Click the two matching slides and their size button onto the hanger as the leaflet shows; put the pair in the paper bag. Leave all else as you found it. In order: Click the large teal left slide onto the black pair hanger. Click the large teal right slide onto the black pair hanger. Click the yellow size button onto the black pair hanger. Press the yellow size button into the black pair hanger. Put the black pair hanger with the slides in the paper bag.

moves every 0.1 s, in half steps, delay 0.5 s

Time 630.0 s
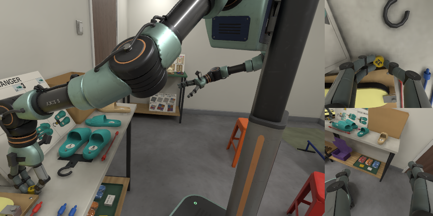C520 R536578539415549480467480592126t500425646i512574647m488574647e650516518 L410609353497600501597504476016t500519645i512484646m488487646e485519344

L538500584500470500500
L532500574500474500500
L522498551502482501500
L514498530502488501500t500485494i500512495
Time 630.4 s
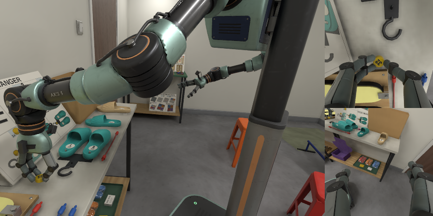C520 R536578539415549480467480592126t500425646i512574647m488574647e650516518 L414603360496600500599504485016t500519645i512484646m488487646e488518340

L509500512
hold
L502498501
hold
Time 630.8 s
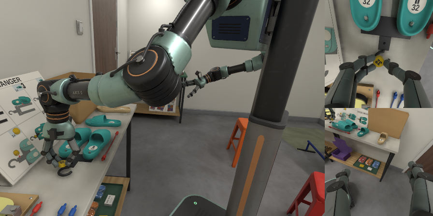C520 R536578539415549480467480592126t500425646i512574647m488574647e650516518 L421603377496600499600504505016t500519645i512484646m488487646e493525345

hold
L501498498
hold
hold
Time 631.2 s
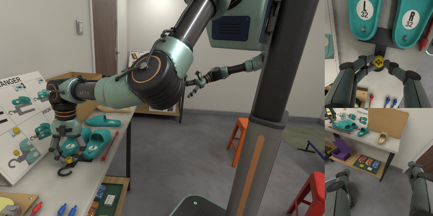C520 R536578539415549480467480592126t500425646i512574647m488574647e650516518 L423604382496600500599504511016t500519645i512484646m488487646e494526346

L501500506
L501502510
L501508514501500498500
L501510517
L502514513
L501512506
L502514501
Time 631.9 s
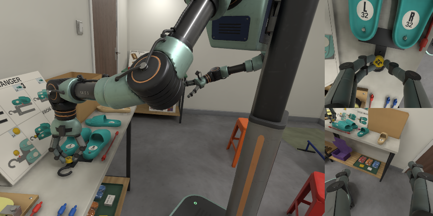C520 R536578539415549480467480592126t500425646i512574647m488574647e650516518 L423603382496600500599504510016t500519645i512484646m488487646e494527347

L501512498
L501512498
L501512498
L503510499
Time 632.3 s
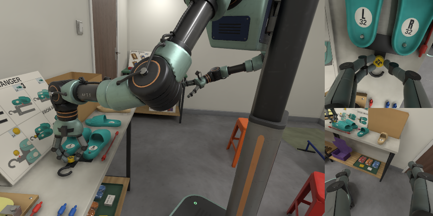C520 R536578539415549480467480592126t500425646i512574647m488574647e650516518 L423606385497600500599503510016t500519645i512484646m488487646e494529351

L503510499
hold
L501508498
L501502498
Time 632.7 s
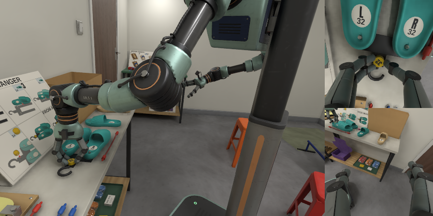C520 R536578539415549480467480592126t500425646i512574647m488574647e650516518 L423609385497600500599503510016t500519645i512484646m488487646e494530352

L501496498
L501492498
L501488498
L503488499
hold
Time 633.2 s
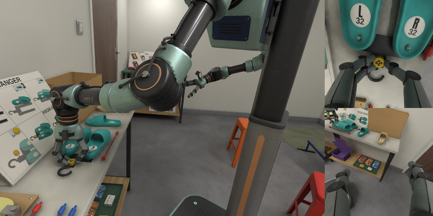C520 R536578539415549480467480592126t500425646i512574647m488574647e650516517 L423609386496600500599504510016t500519645i512485645m488487645e494530353

hold
hold
hold
hold
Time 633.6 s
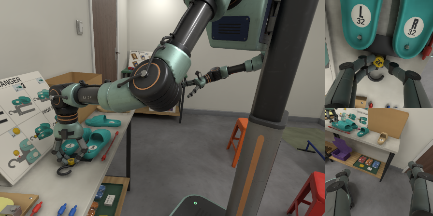C520 R536578539415549480467480592126t500425646i512574647m488574647e650516518 L422608386497600500599503510016t500519645i512485646m488487646e494530352

hold
L501504498t500492497i500506498m500506498
L501508498t500501500i500501500m500501500
Lt500501500i500499500m500499500
Lt500502500i500497500m500497500
Lt500503500i500496500m500496500
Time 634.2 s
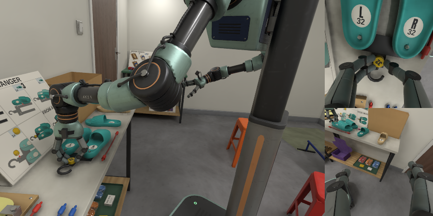C520 R536578539415549480467480592126t500425646i512574647m488574647e650516518 L423608385497600500599503510016t500519645i512485646m488487646e494530352

Lt500504500i500494500m500492500
hold
Lt500501500
L503490499t500508500i500490500m500489500
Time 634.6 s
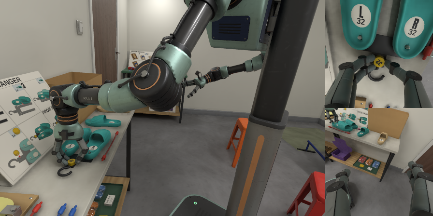C520 R536578539415549480467480592126t500425646i512574647m488574647e650516518 L423609385497600500599503510020t500521645i512483646m488485646e494530352

L503478499t500516500i500482500m500482500
L503462502499498502500t500524500i500476500m500476500
L503448507501492503500t500527500i500473500m500473500
L507446516501484506500t500522500i500475500m500475500
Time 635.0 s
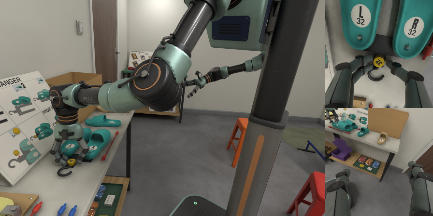C520 R536578539415549480467480592126t500425646i512574647m488574647e650516518 L423609385497600500599503510029t500525645i512478646m488479646e494530352

L509452524503476507500t500516500
L512460533504470509500
L513464536504466512500
L515468537504464512500
